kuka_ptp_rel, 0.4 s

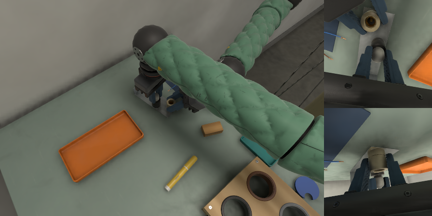R joints 21 7 -50 90 -17 -74 60, 761 80 23, 68 -8 -73, 11 99 0, 30. L joints 49 23 -68 80 52 -86 5, 810 63 50, 0 0 -100, 71 70 0, 21. Torso joints 945. Camera 813 428 586, -3 -51 -86, -100 9 -1

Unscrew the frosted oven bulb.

R: PTP_REL {A1 0.03, A2 0.00, A3 0.02, A4 0.08, A5 0.05, A6 -0.09, A7 -0.06}
R: GRIP(0.0)
L: PTP_REL {A1 -2.51, A2 -1.06, A3 4.31, A4 -0.01, A5 -2.75, A6 -2.06, A7 25.38}
L: GRIP(15.9)
SET_torso({t1 -1.1})
